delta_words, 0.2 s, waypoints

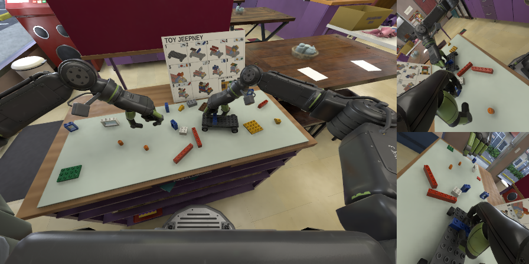R 73 429 411, -2 100 -4, -100 -2 7, 4, tips 18 33 105, 18 60 108, 6 45 62, -10 43 56, -22 41 51. L -176 359 305, 0 100 0, -99 0 -17, 19, tips 17 -23 107, 17 -71 108, 6 -43 75, -10 -40 66, -22 -39 60. Base. Head 0 52. Camera 473, 0 79 62, 100 0 0

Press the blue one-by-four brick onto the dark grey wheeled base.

R right 1 down 3 away 2 tipaway 0 close 4t500500500i500499500m500500500r500500500l500500500 L right 16 up 2 near 6 cw 4 open 2t500501500i500498500m500500500r500500500l500500500 B500500500
